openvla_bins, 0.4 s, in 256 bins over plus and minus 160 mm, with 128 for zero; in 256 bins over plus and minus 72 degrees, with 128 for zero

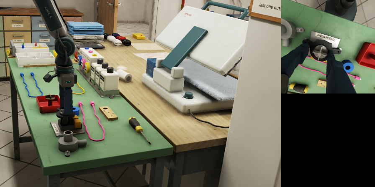R -301 53 1392, -7 94 34, -40 -34 85, 55. Base. Camera 640, 8 -94 -35

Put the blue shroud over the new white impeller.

129 89 137 128 128 128 204 128 128 128
